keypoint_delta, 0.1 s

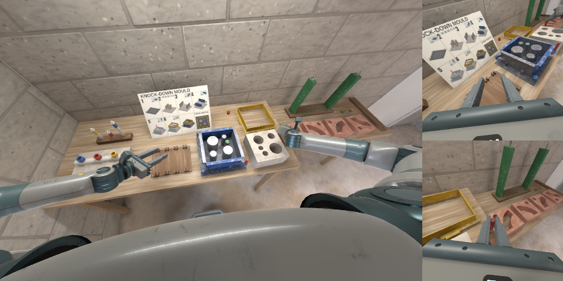R 481 693 543, 37 57 73, 89 0 -46, 13. L -254 630 328, 43 58 70, 85 0 -52, 50. Base. Head -9 57. Camera 1617, 0 84 54, 100 0 0

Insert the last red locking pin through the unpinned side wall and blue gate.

R477440497494500500473500515 L500500500 B500500500 E501500
